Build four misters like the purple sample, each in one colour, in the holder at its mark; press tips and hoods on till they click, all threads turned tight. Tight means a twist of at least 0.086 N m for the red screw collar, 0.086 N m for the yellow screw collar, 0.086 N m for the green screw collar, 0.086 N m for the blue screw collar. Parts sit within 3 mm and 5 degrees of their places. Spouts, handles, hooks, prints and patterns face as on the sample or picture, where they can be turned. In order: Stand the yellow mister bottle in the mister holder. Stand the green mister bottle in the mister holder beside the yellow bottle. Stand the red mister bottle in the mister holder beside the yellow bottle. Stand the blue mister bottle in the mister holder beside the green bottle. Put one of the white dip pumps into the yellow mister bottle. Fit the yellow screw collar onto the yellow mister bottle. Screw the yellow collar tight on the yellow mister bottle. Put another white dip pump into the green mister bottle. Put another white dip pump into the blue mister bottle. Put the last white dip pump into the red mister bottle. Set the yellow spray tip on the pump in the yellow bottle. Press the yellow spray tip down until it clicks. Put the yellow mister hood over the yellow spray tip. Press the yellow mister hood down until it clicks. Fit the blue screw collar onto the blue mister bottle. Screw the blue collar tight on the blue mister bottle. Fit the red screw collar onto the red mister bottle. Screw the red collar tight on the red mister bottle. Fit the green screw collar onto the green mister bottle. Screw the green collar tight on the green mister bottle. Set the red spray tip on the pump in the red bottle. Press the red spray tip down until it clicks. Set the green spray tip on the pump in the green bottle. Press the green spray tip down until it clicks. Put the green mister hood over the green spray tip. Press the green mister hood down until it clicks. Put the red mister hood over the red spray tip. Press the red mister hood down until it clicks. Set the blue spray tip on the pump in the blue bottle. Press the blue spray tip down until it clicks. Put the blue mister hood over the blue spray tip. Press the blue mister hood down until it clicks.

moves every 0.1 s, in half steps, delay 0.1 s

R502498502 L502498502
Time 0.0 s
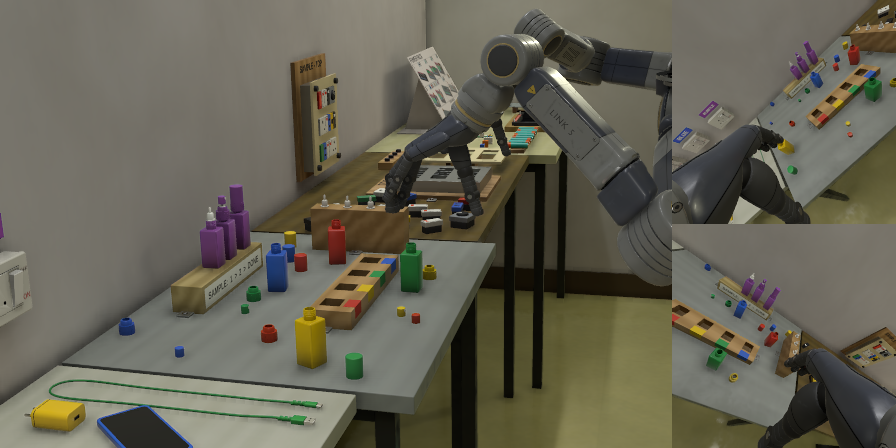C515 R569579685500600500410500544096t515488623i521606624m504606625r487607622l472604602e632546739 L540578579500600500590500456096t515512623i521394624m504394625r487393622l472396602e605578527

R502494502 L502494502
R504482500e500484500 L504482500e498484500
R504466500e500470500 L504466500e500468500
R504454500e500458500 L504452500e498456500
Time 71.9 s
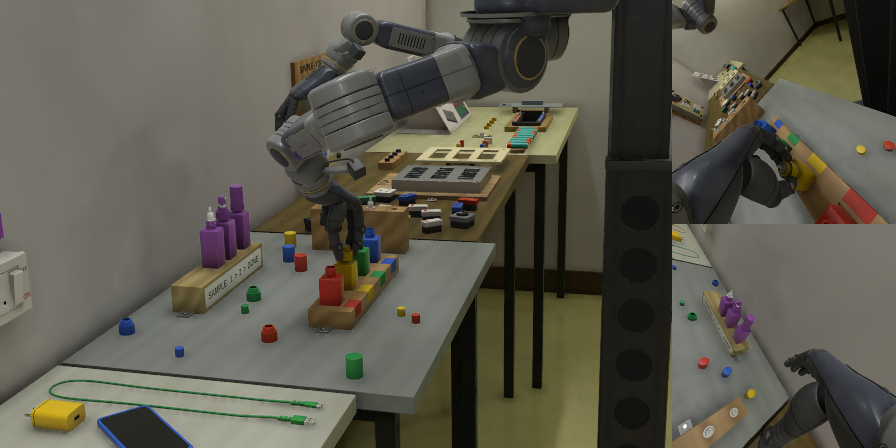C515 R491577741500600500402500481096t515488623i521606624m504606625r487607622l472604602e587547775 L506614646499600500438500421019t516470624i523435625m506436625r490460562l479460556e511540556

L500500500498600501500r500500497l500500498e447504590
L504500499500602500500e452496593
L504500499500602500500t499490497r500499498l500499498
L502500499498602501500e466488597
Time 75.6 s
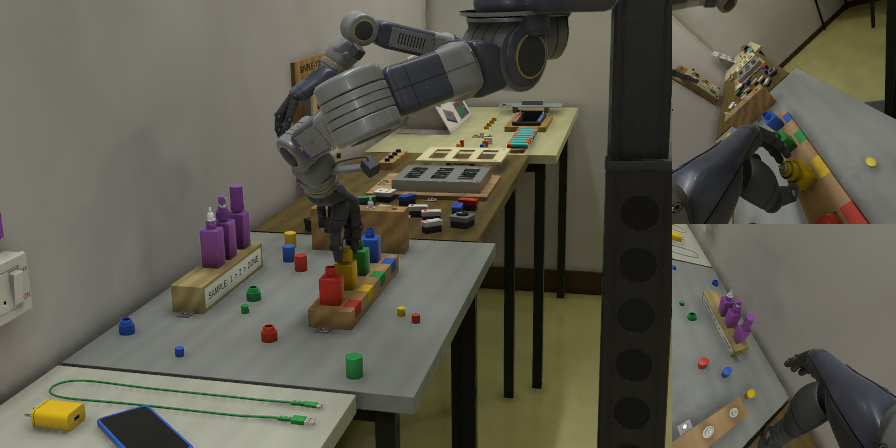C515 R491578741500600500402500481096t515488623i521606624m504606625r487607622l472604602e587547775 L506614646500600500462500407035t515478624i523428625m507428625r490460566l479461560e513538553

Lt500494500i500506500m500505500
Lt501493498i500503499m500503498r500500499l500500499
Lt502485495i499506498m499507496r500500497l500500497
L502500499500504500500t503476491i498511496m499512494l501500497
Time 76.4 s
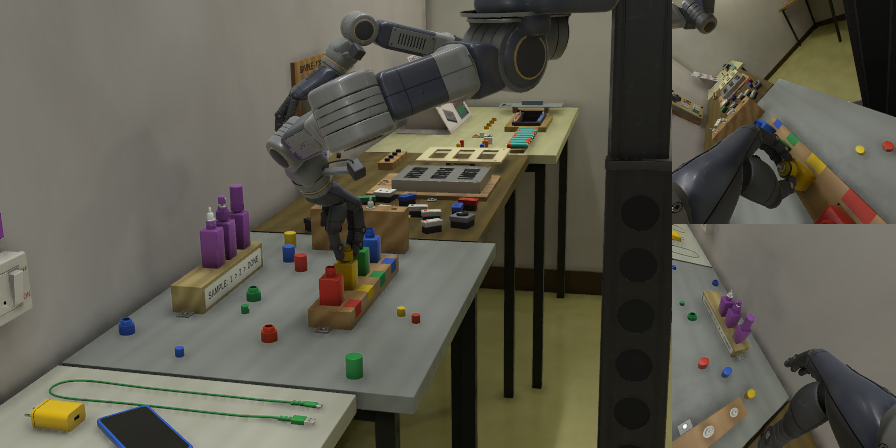C515 R491578741500600500402500481096t515488623i521606624m504606625r487607622l472604602e587547775 L506614646499600500432499427017t516468623i524436625m505436624r490460561l479460555e509541560

L503500501500600500500t500485495l500500498
L503500501498602501500t501482494i498509498m500509497r500499497l500500498e451494596
L504500499498602501500t502479493i498511497m500511496l500499498e457486596
L503502497500602500500t502478492i498512496m500512495l500499498
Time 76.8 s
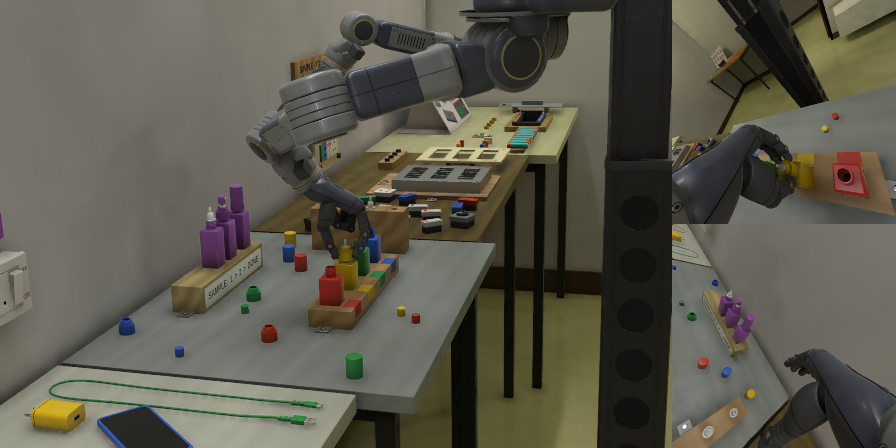C515 R491578741500600500402500481096t515488623i521606624m504606625r487607622l472604602e587547775 L506614646499600500401499485018t515469623i523436625m505436625r490459558l479460553e500541574

L501502497500602500500t502476492i499513496m500513495r499499498e474486595
L502502499498602501500t502476491l500499499
L501502497498602501500e488482580
L501502497500598500500t500475491r500498499
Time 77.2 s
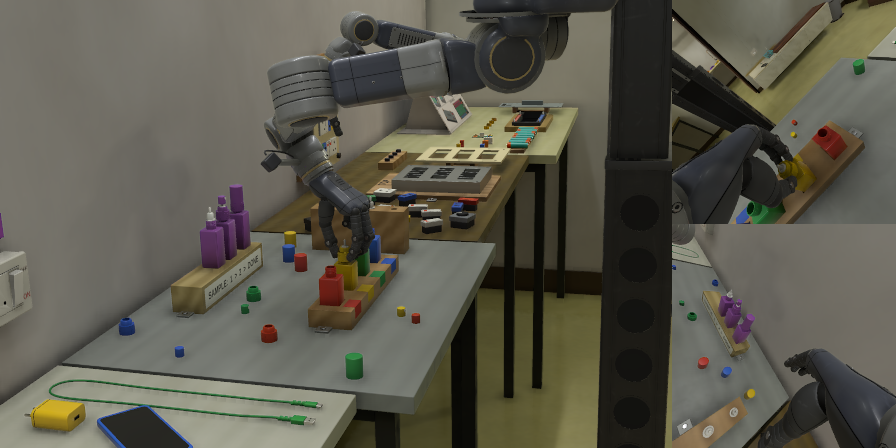C515 R491578741500600500402500481096t515488623i521606624m504606625r487607622l472604602e587547775 L506614647500600500419500559017t517469624i524437625m505438625r490458556l478459551e494538593

L501502496500580500500e496480547
L501502496500558500500t495475491m501510496
L501502496501532502500
hold
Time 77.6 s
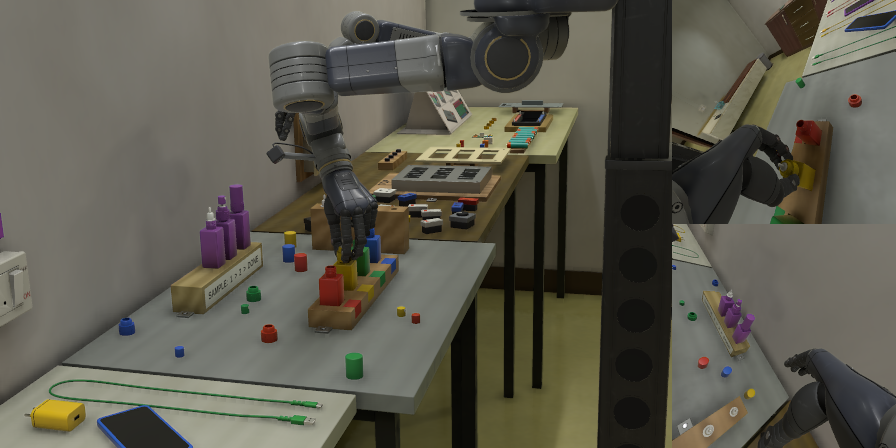C515 R492578741500600500402500481096t515488623i521606624m504606625r487607622l472604602e587547775 L507614647500600500461500592016t520469624i524436625m506440624r490457556l478458551e493534604

Lt493475490i497514495m500507497
L497502497500500500500
Lt492475490
L499502496
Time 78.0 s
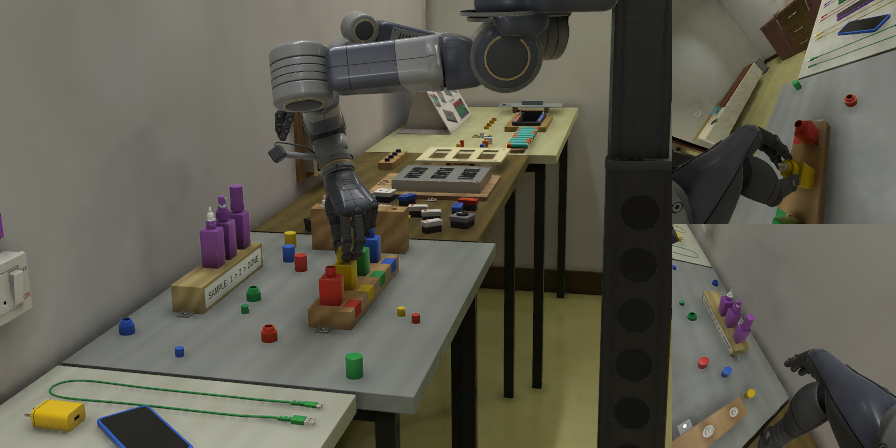C515 R491578741500600500402500481096t515488623i521606624m504606625r487607622l472604602e587547775 L507614647500600500462501593016t519469624i523436625m505440624r490457556l478458551e494534605

hold
Ri499500500m500493500r500499500 Lt491476490
Ri497500500m500467494r500480501l501492504
Ri495500500m501445473r501448487l503463506
Rm502451457r502438457l507439486
Ri497500500m502474462r502461448l506449460 Lt491475490
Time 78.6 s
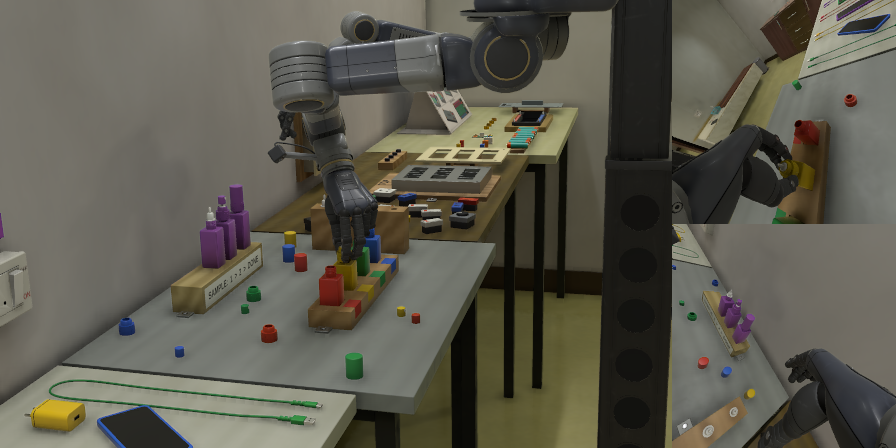C515 R491578741500600500402500481085t515488623i518605624m504569616r488579621l473590608e587547775 L507614647500600500462501593016t518469624i523436625m505440624r490457556l478458551e493534605

Rm501493480r502488463l504476457
Rm500498493r501499488l500497472
Rm500500495r500500498l500500492 Lt490475490
Rr500500497l500500496
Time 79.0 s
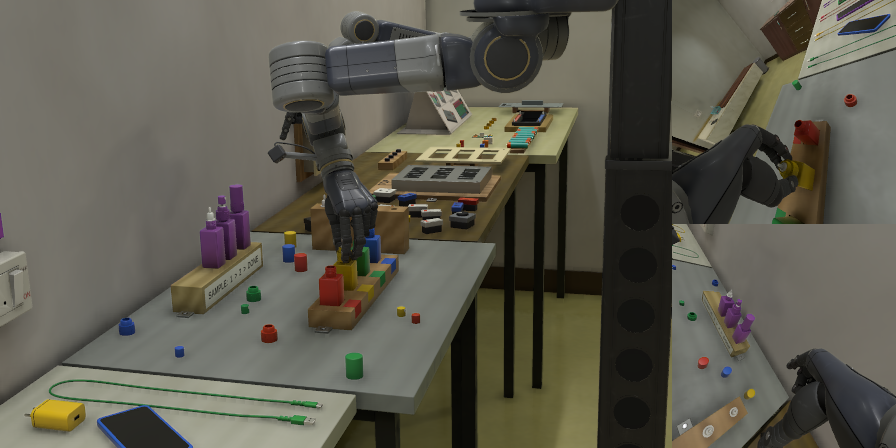C515 R491578741500600500402500481072t515488623i515605624m506544578r490540569l479539564e587547775 L507614647500600500462501593016t517469624i523436625m505439624r490457556l478458551e493534605

Le499478511
Le498454521
Lt500478492e502446527
Rt500502501i500494502 Lt515484495i499512497m500507497e505446528
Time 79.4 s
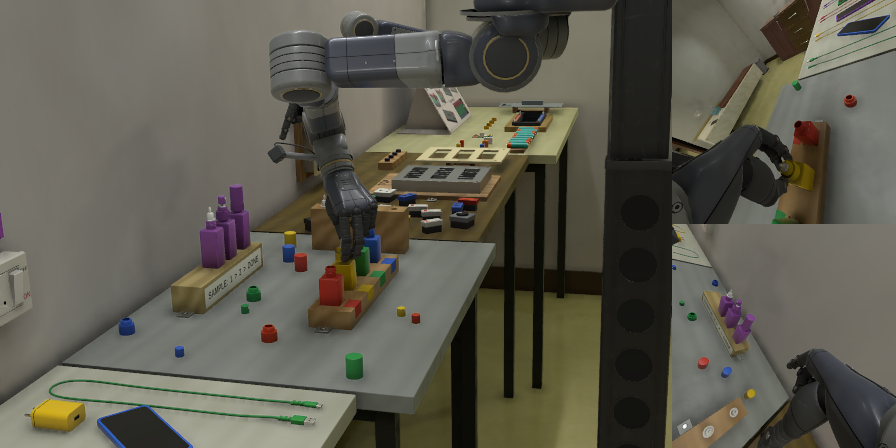C515 R491578741500600500402500481072t515488623i515605624m506544575r490540566l478539560e587546775 L507615646500600499463501593002t502458620i523439624m506444623r490457556l478458551e493529607

R507510496t500511501i500485501 L500498500t515495499i499507498m500502499r500501502l500500501
R513524489t500512501i500486501 Lt512510504i500497501m500492502r500503503
R520548483500498500500t500513501i500490500 Lt510523506i500489501m500484503r500502508l501502504e498508494
R522566484i500489500 L496498499t510524505i500488500m500484502r500501505l501502507
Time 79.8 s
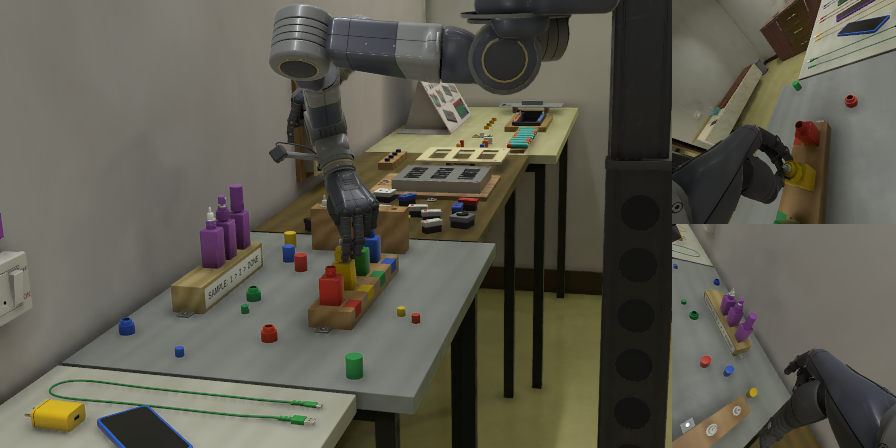C515 R493580740500600500402500481057t515495624i515591626m506544575r490540566l478539560e588549775 L507614646500600499463501593001t505456619i524438625m506442623r490458557l478458552e494522611

R519576486500498500500i500489500 L495482497t510522503i500491500r500500503
R515578489500496500500t500503498i500490499e519536488 L501458497500496500500t504510501r500500502
R510564493t500508499i500488500 L499438498500482500500t500502500i500499500r500500502
R506546498t500510500i500488500 L494432496500462500500t499497500r500500502l500500501
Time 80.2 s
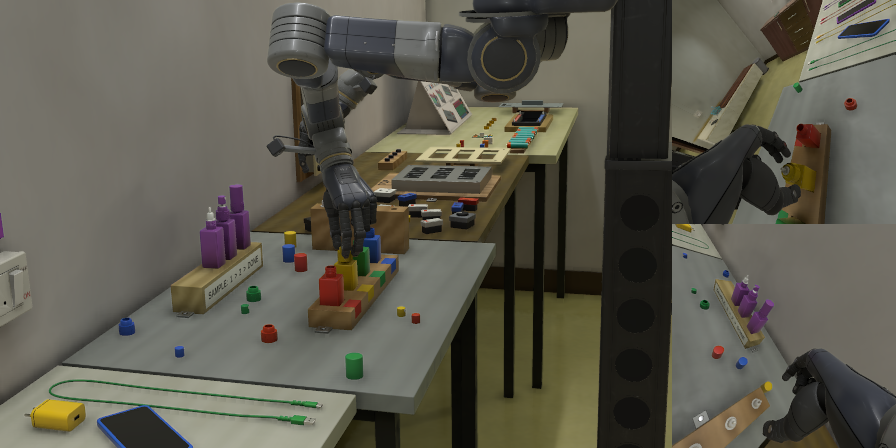C515 R496596737500600500402500479042t515505625i515579625m506544575r490540566l478539560e594557772 L506610646500600500462500592041t516483624i524426625m506427625r490460563l479461559e494520610

R503526497t500511500i500495500 L488440495501440502500t499497500r500500502e503474457
Rt500511500i500496500 L484452495502424499500e505478450
Rt500510500 L477460493502418499500e505488444
Rt500505500i500497500 L472464492500416500500e508488441
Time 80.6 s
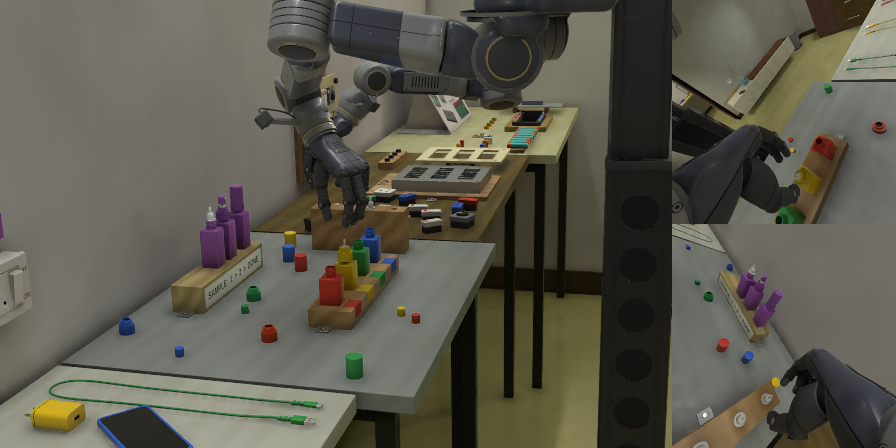C515 R497603737500600500402500478024t515518625i515569625m506544575r490540566l478539560e595561771 L504597646500600500427500569039t515480625i524426625m506426625r490460566l478461559e495514600

Rt501519495i503479493m500500498r500501498l501501498 L470466491500416500500e510490440
Rt500505500i500499500m500500499r500501500l501500500 L468470491500416500500e514490439
Rt501513497i501490497m500500499r500500499l500500499 L465474490502416499500e518490438
Rt499495502i498510503m500500501r500500501l500500501 L463476491503416501500e519510429
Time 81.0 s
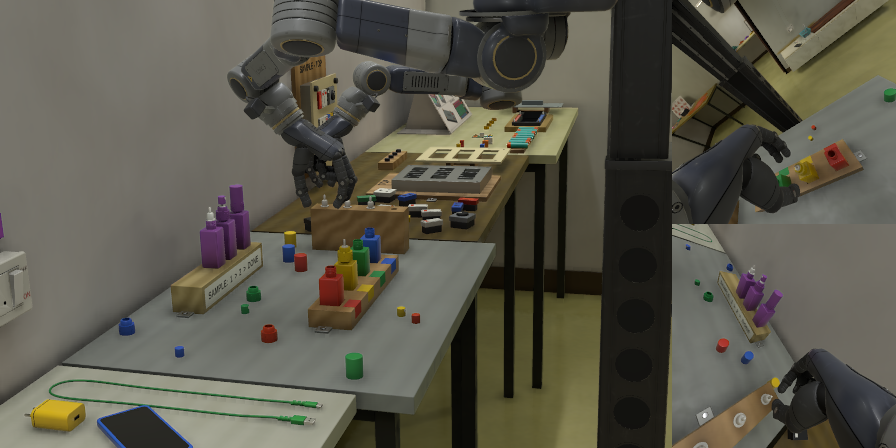C515 R497603737500600500402500478002t516533622i517556623m506544573r490540565l479539559e595561771 L497590645500600499401500511039t515480625i524426625m506426625r490460566l478461560e497511587

L461478489500416500500e522520426
L461480489500416500500e526522429
L461482489500416500500e529516434
L461484489500416500500e534512437
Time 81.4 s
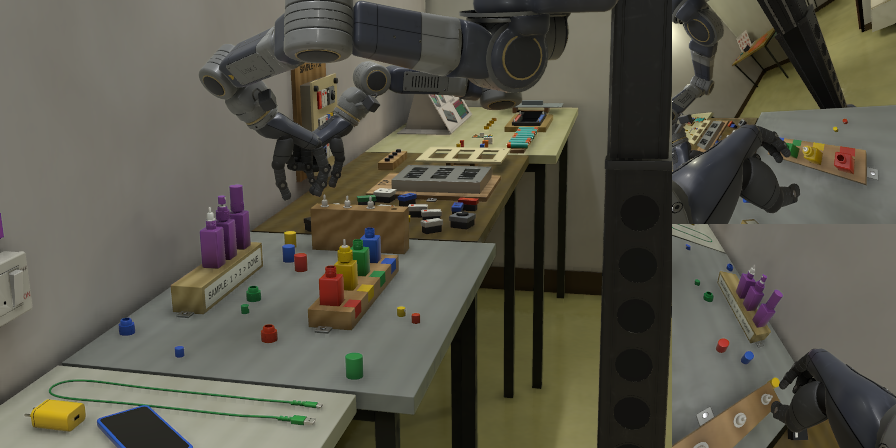C515 R497603737500600500402500478011t515528624i515565626m506544574r490540566l479539560e595561771 L487584642500600500418500442039t515480625i524426625m506426625r490460566l478461560e504514567

Ri500501500 L460484492500416500500e536506442
L459486490501414502500e536506449
L459488490501414502500e535508453
L459490490500416500500e532502462
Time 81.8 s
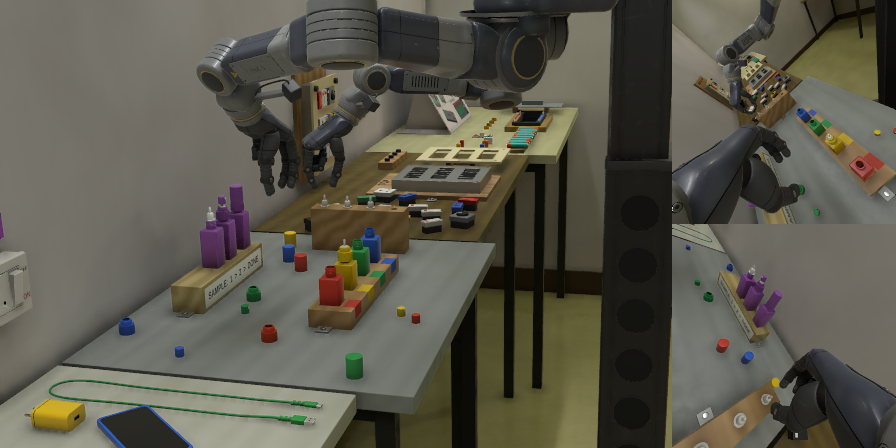C515 R497603737500600500402500478012t515528624i515566626m506544574r490540566l479539560e595561771 L478582641500600500463500407039t515480625i524426625m506426625r490460566l478461560e510515558

L457490491500416500500e526502471
L457490491500416500500e523506474
L458492493500416500500e512506486
L458494493500420500500e501506497
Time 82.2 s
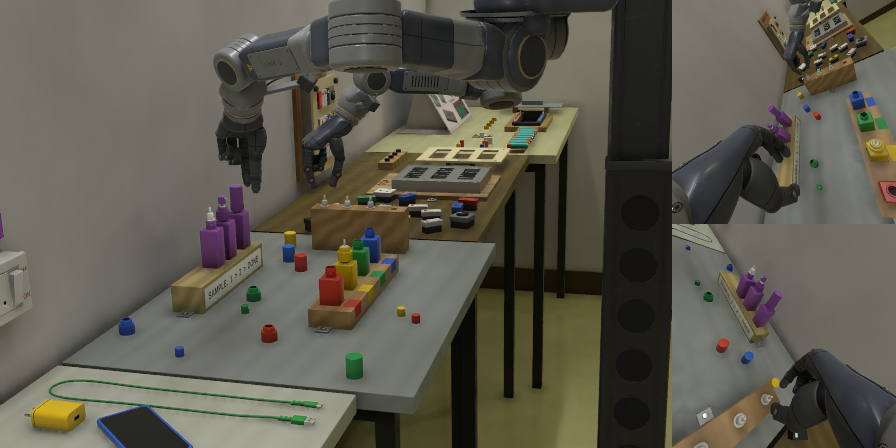C515 R497603737500600500402500478013t515528624i515566626m506544574r490540566l479539560e595561771 L469580638500600499526499403038t515480625i524426625m506426625r490460566l478461560e517515550

L458494493503438501500e495508504
L460494492501460502500e490500509
L473496494500478500500
L491498497
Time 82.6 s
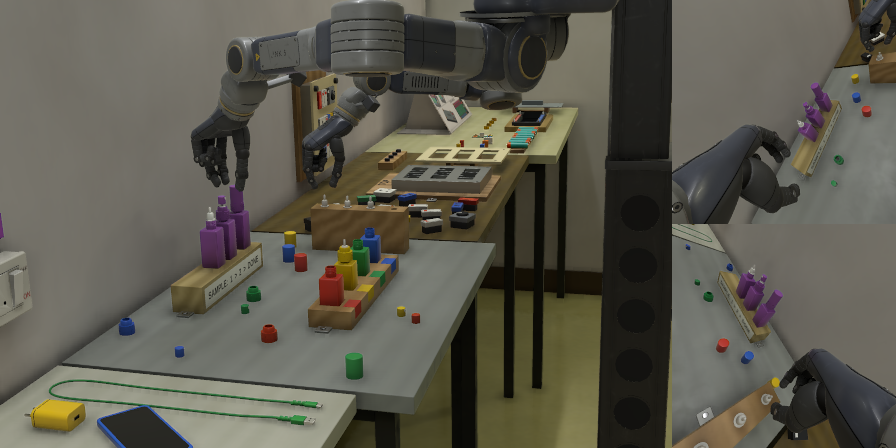C515 R497603737500600500402500478013t515528624i515566626m506544574r490540566l479539560e595561771 L459578637500600500566500425038t515480625i524426625m506426625r490460566l478461560e517516550

hold
hold
hold
hold
R501514497
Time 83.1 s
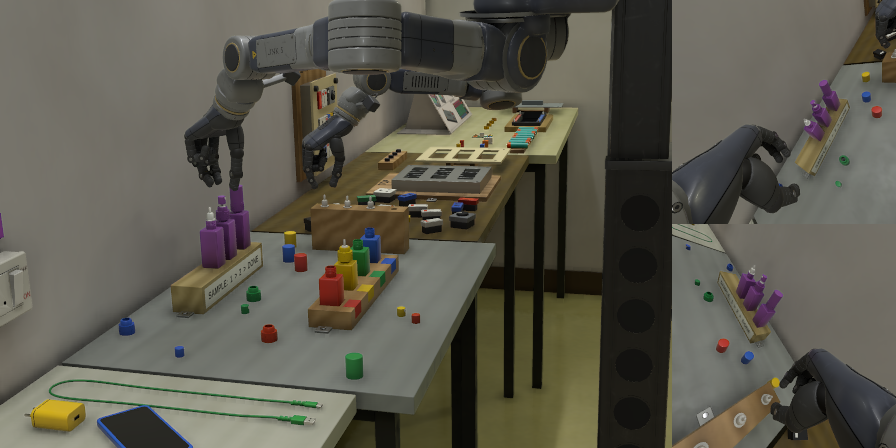C515 R497603737500600500402500478013t515528624i515566626m506544574r490540566l479539560e595561771 L457578636500600500569500428038t515480625i524426625m506426625r490460566l478461560e516516551

R501528496499500498500
R501532497
R501530497
R502524499
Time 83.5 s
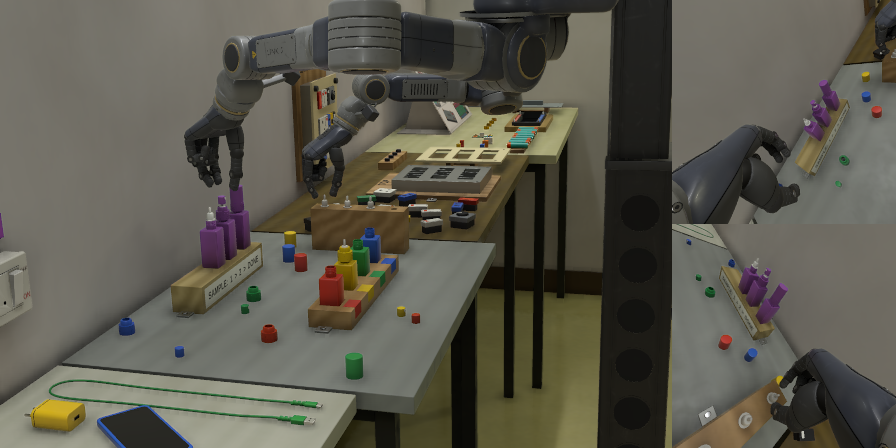C515 R497609736501600500402501478013t515528624i515566626m506544574r490540566l479539560e595563770 L457578636500600500569500428038t515480625i524426625m506426625r490460566l478461560e516516551

R503516501
R502508499
hold
hold
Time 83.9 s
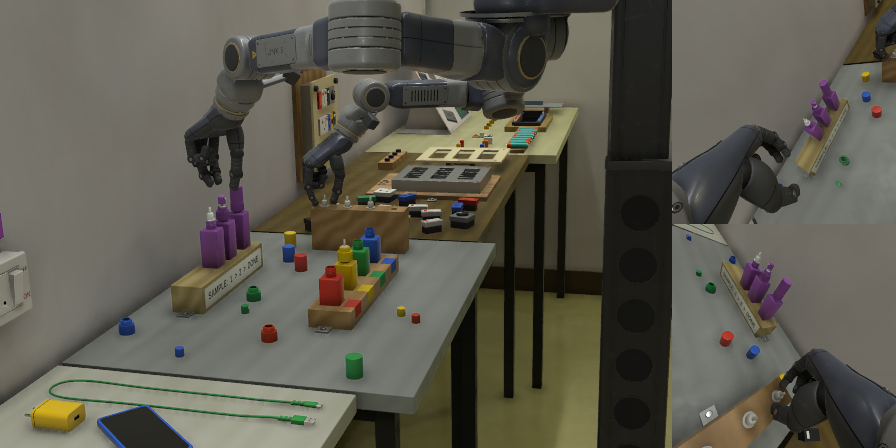C515 R497612736501600500402501478013t515528624i515566626m506544574r490540566l479539560e596565769 L457578636500600500569500428038t515480625i524426625m506426625r490460566l478461560e516516551

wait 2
Rt500506500i500495500
R502500499
Rt500505500i500494500
Rt500505500i501494500
Rt500505500i501494500
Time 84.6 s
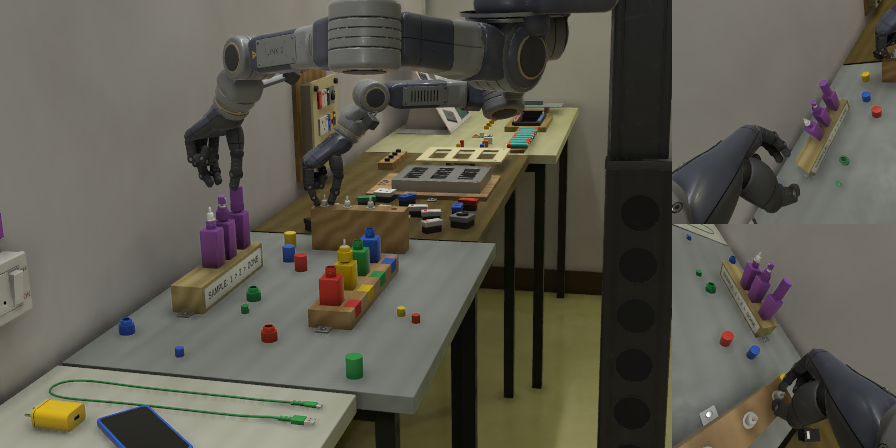C515 R497612736501600500402501478004t515533625i515560626m506544574r490540566l479539560e596565769 L457578636500600500569500428038t515480625i524426625m506426625r490460566l478461560e516516551

Rt500501500i500496500
Rt501504498i501494498m500500499r500500499l500500499
R502496499t501509497i502490496m500500497r500500497l500500497
R502478499t501513495i502489495
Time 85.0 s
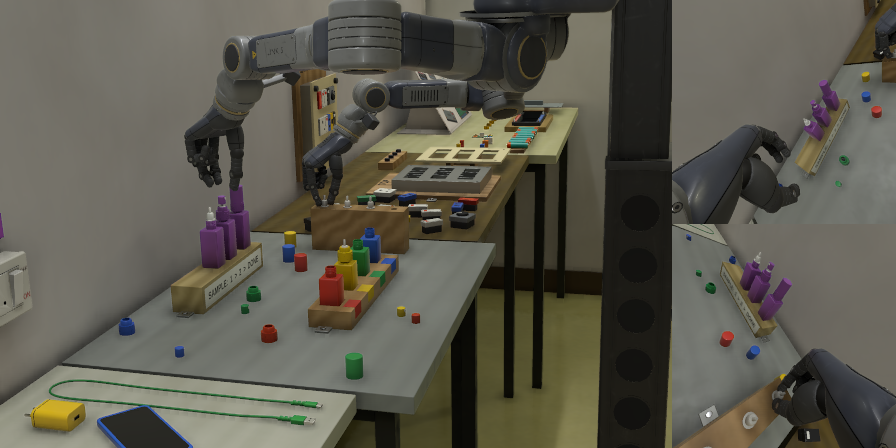C515 R497612736501600500402501478002t515534625i516557626m506544574r490540566l479539560e596565769 L457578636500600500569500428038t515480625i524426625m506426625r490460566l478461560e516516551

R502452499m500500497r500500497l501500497e492474513
R502424499t501513496m500500497r500500497e487458519
R502404499t501512497i502488496m500500497l501501498e481450521
R502402499t501511497m500500497r500500497l500500498
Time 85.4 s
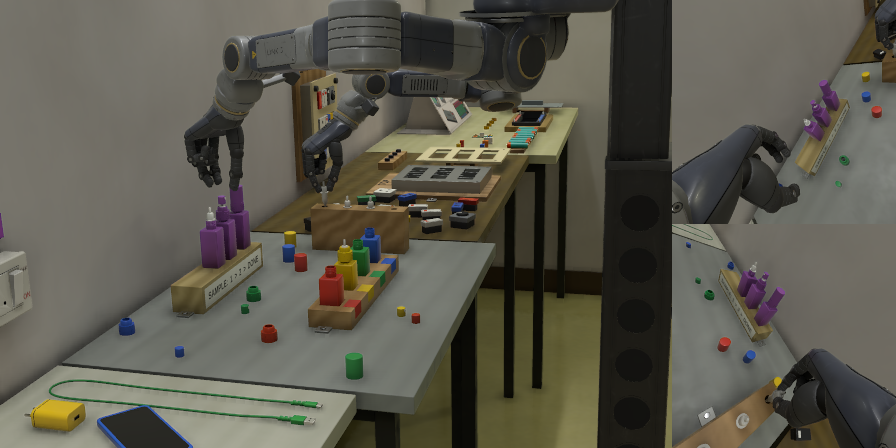C515 R497602736501600500402500479000t515536624i516557625m506544570r490540562l479539556e594560771 L457578636500600500569500428038t515480625i524426625m506426625r490460566l478461560e516516551

R503410495
R506428479m500500497r500500497l500500498
R510448459
R517462434m500500497r499501498l500501498e469474502
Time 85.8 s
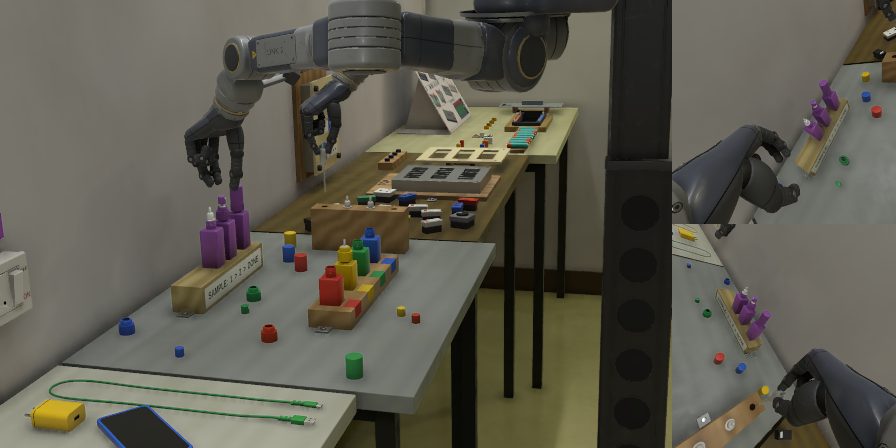C515 R497583734500600500402500478000t515535624i516557625m506544567r491540559l479539554e590551774 L457578636500600500569500428038t515480625i524426625m506426625r490460566l478461560e516516551

R522472411e460476498
R523482400m500501497l500501499e449482493
R524490398r500501499l500501499e439486486
R524494398e433490481
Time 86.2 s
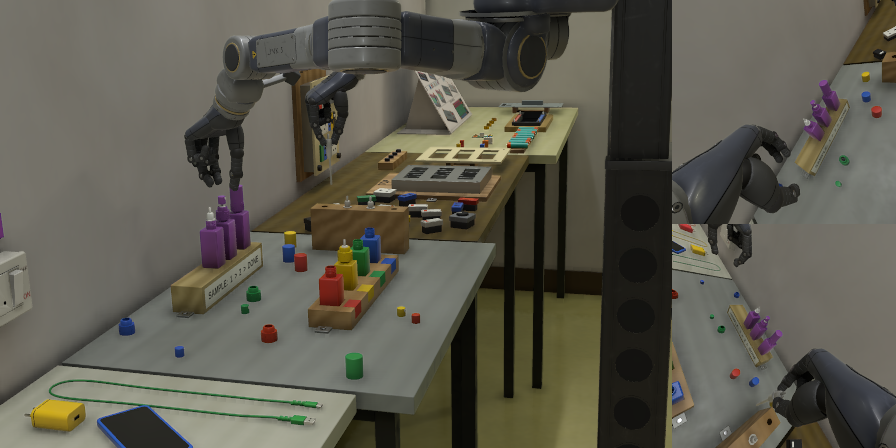C515 R501577717501600500402501479000t515535624i516557625m506545564r490541557l478541552e582546774 L457578636500600500569500428038t515480625i524426625m506426625r490460566l478461560e516516551

R526500397500500500500e424492472
R526504397r500502499e420492467
R524508398e414494454
R524512398e413498444
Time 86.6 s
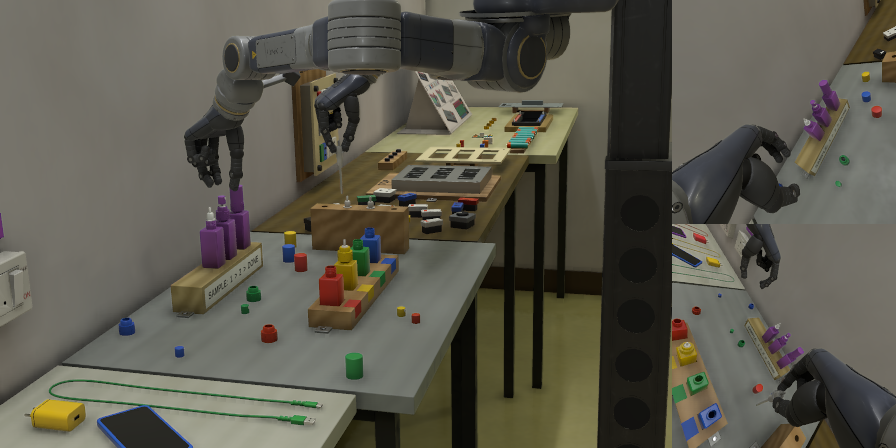C515 R506577694501600500402501479001t515536624i516557625m506545562r490542556l478541551e566544769 L457578636500600500569500428038t515480625i524426625m506426625r490460566l478461560e516516551

R523520400e417502436
R523530409
R521538422
R514542451
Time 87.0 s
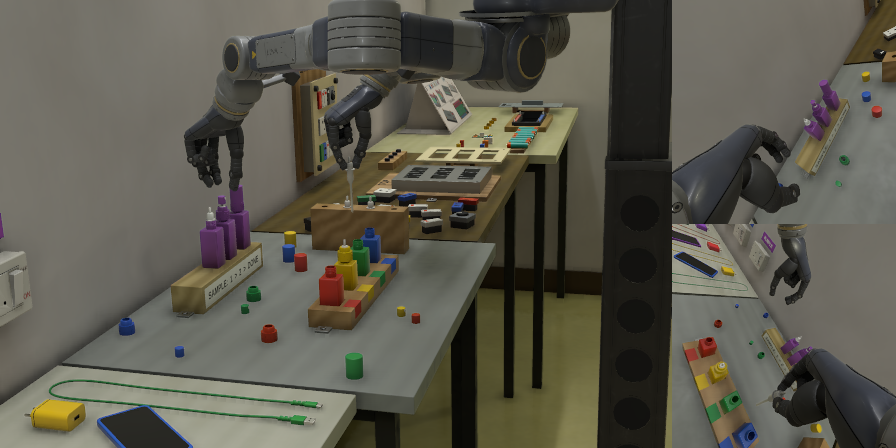C515 R511581673501600500402501479001t515536624i516557625m506545562r490543556l478541551e548545755 L457578636500600500569500428038t515480625i524426625m506426625r490460566l478461560e516516551

R507540481
R505524496
hold
hold
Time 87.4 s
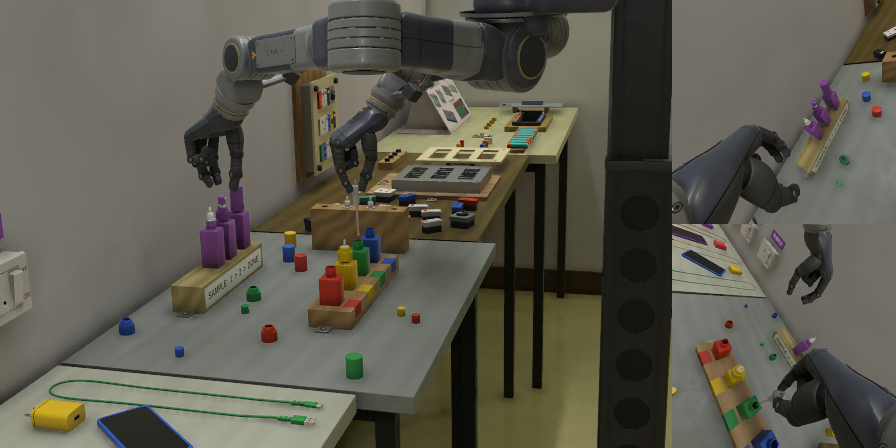C515 R512589666501600500402501479001t515536624i516557625m506545562r490543556l478541551e544549749 L457578636500600500569500428038t515480625i524426625m506426625r490460566l478461560e516516551

hold
R503498501501500502500
hold
R501500502
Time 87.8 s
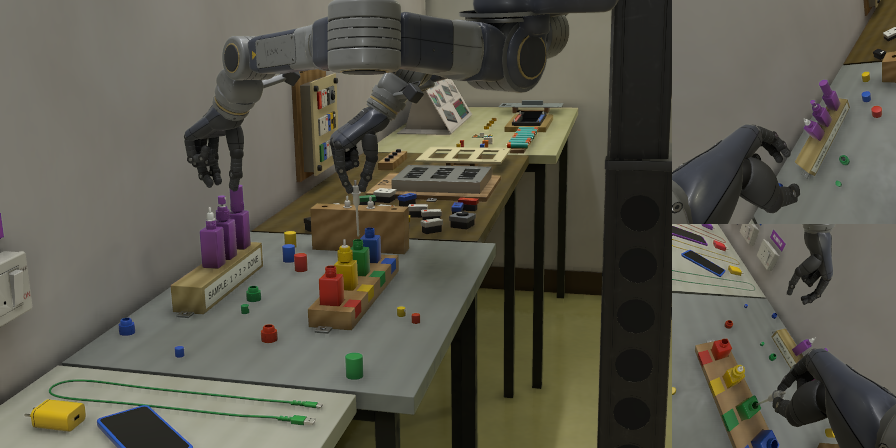C515 R513589666500600500402500479001t515536624i516557625m506545562r490543556l478541551e545549749 L457578636500600500569500428038t515480625i524426625m506426625r490460566l478461560e516516551

R498504501
R498516501e503502503
R503532501e508510504
R503544503e512520505
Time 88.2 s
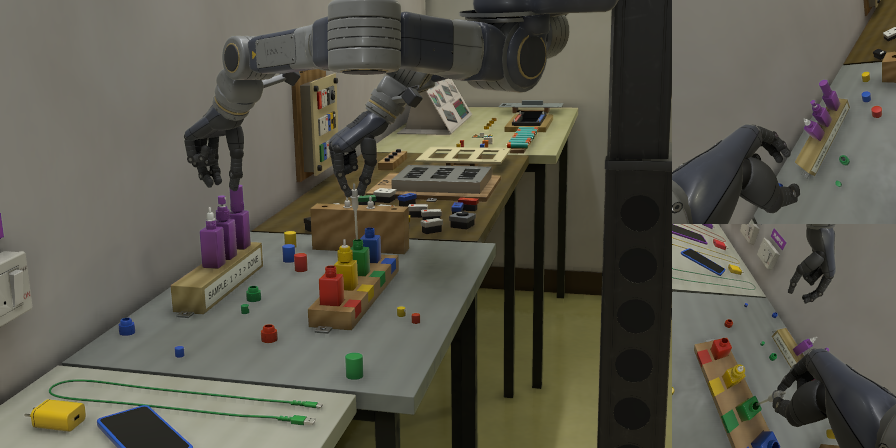C515 R512592666500600501402500479001t515536624i516557625m506545562r490543556l478541551e545549749 L457578636500600500569500428038t515480625i524426625m506426625r490460566l478461560e516516551

R503548503e514524504
R503548503t502512496e513524502
R503546501e513522502
R503544501e511518501
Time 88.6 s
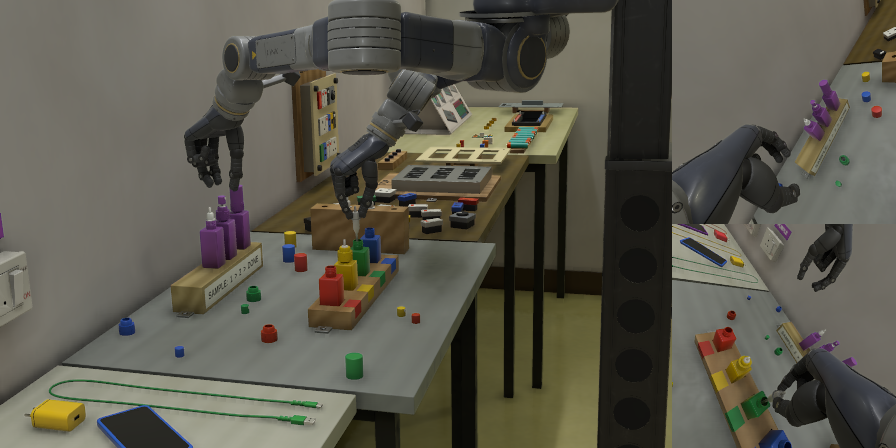C515 R512603666500600501402500479001t515536624i516557625m506545562r490543556l478541551e547554750 L457578636500600500569500428038t515480625i524426625m506426625r490460566l478461560e516516551

R503538501
R503528501
R503518501
R503510501
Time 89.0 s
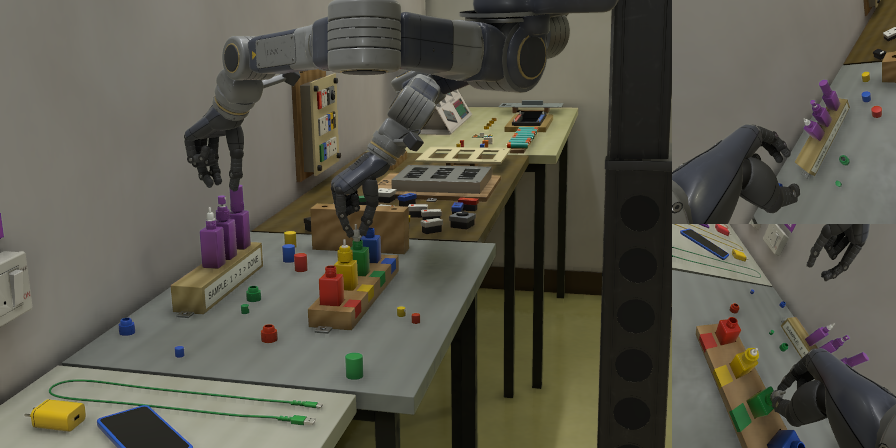C515 R512610666500600500402500479001t516536624i516557626m506545562r490543556l478541551e549558750 L457578636500600500569500428038t515480625i524426625m506426625r490460566l478461560e516516551

R503504501
hold
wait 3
R503500503
hold
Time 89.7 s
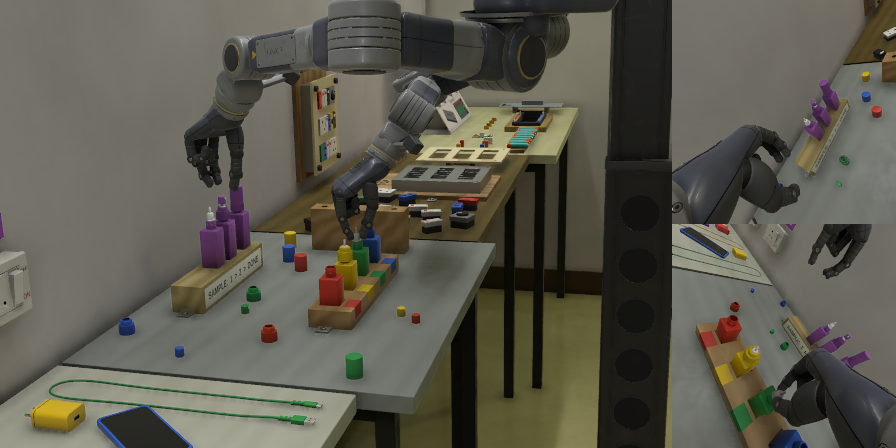C515 R512611666500600500402500479001t516536624i516557626m506545562r490543556l478541551e550559750 L457578636500600500569500428038t515480625i524426625m506426625r490460566l478461560e516516551

hold
hold
Rt500506498i501494498
R503494501t499500500i500499500
R503474501t500499500i500502500
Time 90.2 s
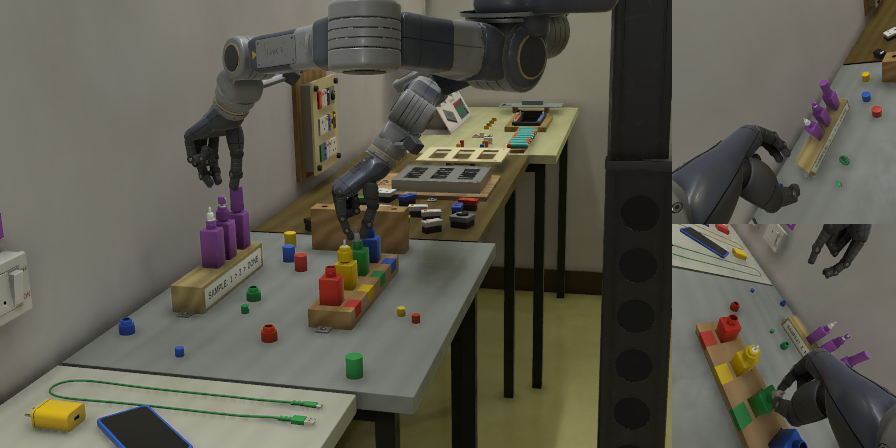C515 R512611666500600500402500479001t516535624i516558626m506545562r490543556l478541551e550559750 L457578636500600500569500428038t515480625i524426625m506426625r490460566l478461560e516516551

R503452503t500498500i499503500
R505434522500502500500t500497500i499504500e500466519
R508428544500506500500t500493500i499507500m500500502r500499502l500499501e514458537
R512438570500506500500t500495500m500497504r500496503l501497503e543464556
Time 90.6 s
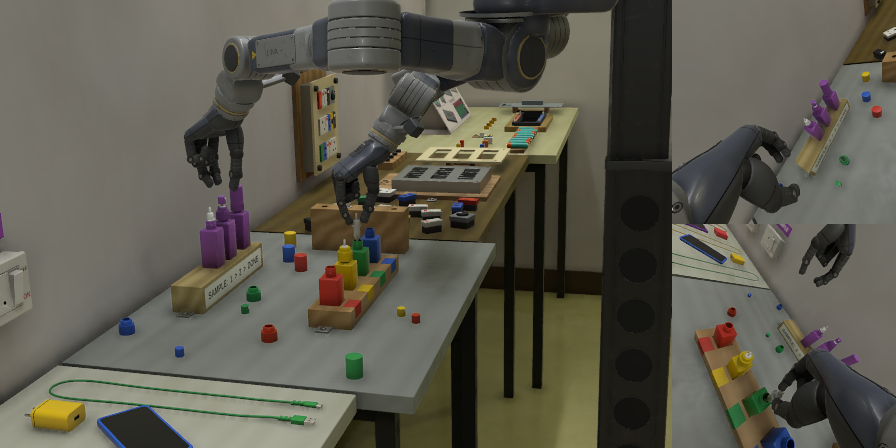C515 R513602668500600500402500479006t516533624i515561626m506545562r490543556l478541551e550555752 L457578636500600500569500428038t515480625i524426625m506426625r490460566l478461560e516516551

R516454589499508498500m500499505r500499505l501498505e571472572
R516470602500508500500i500501500m500499508r500499503e596478576
R517482606500508500500t500499500r500500502l500500502e610480568
R518494608500508500500m500500505r500501504l500500502e623484557
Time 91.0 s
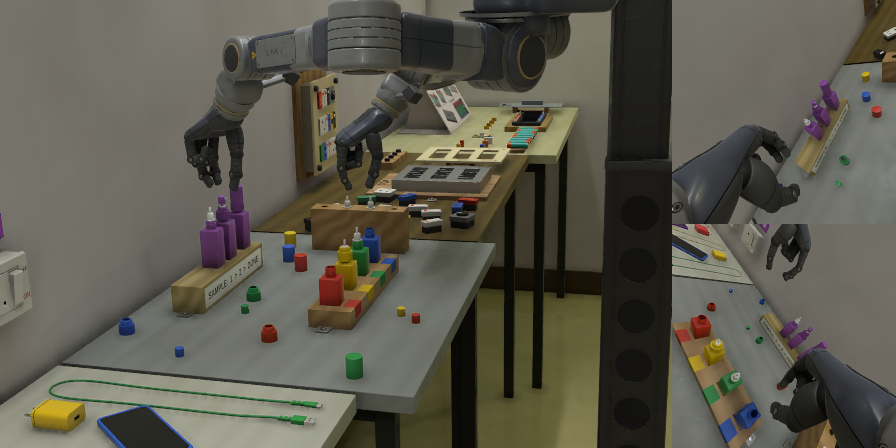C515 R515591690500600500401500486012t515528624i515567626m507543570r490541561l479539556e570547770 L457578636500600500569500428038t515480625i524426625m506426625r490460566l478461560e516516551

R517504606500508500500r500501504e627486543
R517512606500508500500m500500502l500500502e627486529
R515520605500508500500r500499501
R515530598500508500500r500499501l501500502
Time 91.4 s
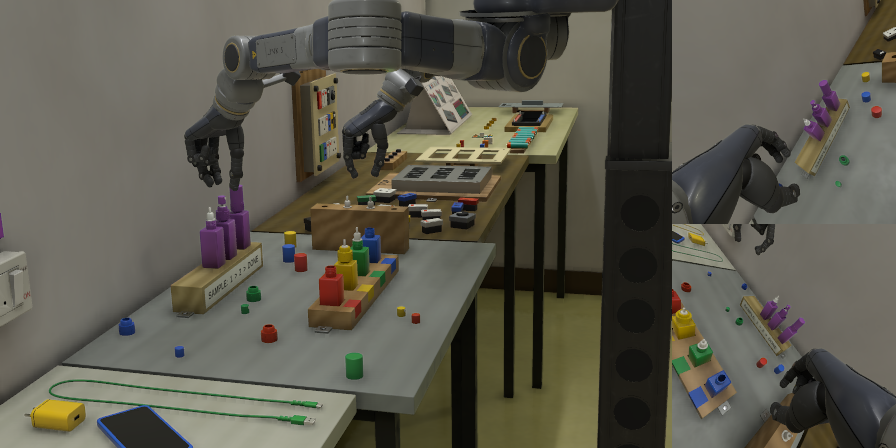C515 R518592710500600500400500491013t515527624i515567626m507543573r490542565l478539558e592545776 L457578636500600500569500428038t515480625i524426625m506426625r490460566l478461560e516516551

R515540586500508500500
R510544558r500499501l500500501
R505542528
R502526508
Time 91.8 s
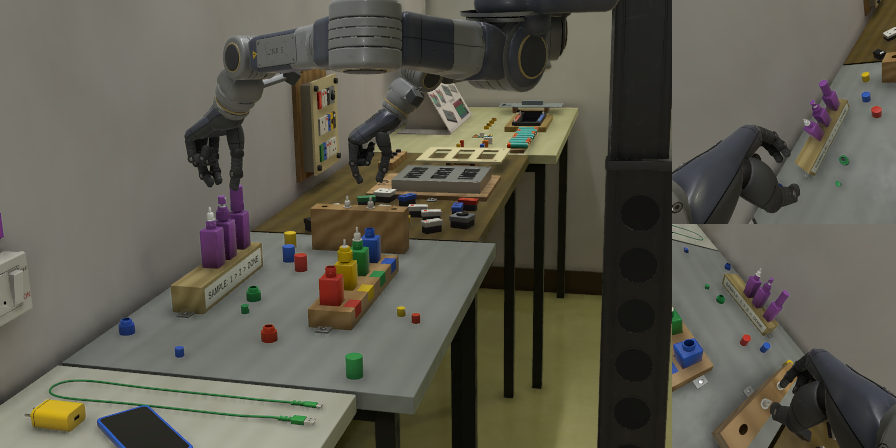C515 R521600728500600499400500496013t515527624i515567626m507543574r490540566l479539559e611546776 L458578637500600500569500428038t515480625i524426625m506426625r490460566l478461560e516516551

hold
hold
hold
hold
R502512499
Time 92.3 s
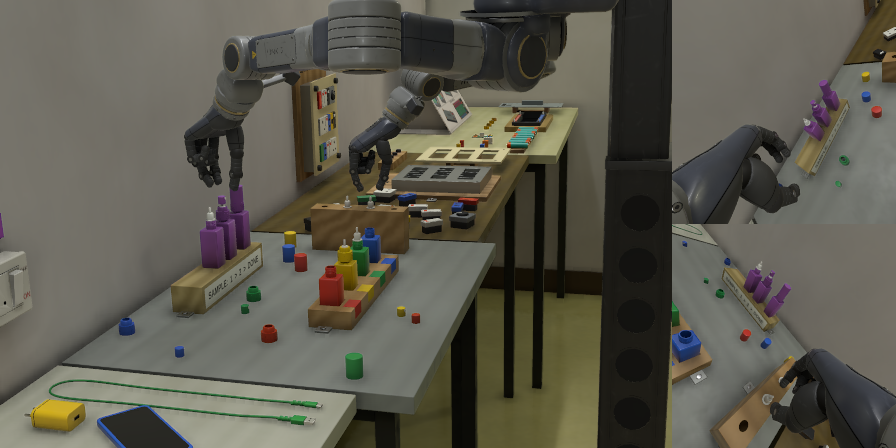C515 R521604729500600500400500496013t515527624i515567626m507543574r490540566l478539560e613548775 L457578636500600500569500428038t515480625i524426625m506426625r490460566l478461560e516516551

R499526498e491510497
R499530498
R501528497502502499500
R502522499
